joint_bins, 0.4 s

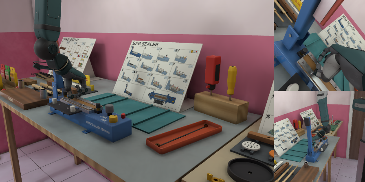R joints 41 82 108 -49 -4, 401 -280 868, 0 -6 -100, 79 -61 4, 3, tips 17 34 105, 21 60 108, 7 44 70. Torso joints 934. Base. Camera -498 -459 1138, 96 -5 -26, -6 -100 -1

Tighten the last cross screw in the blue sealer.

128 128 128 128 128 0 128 134 127 128 122 127 128 128 128 128 128 128 128
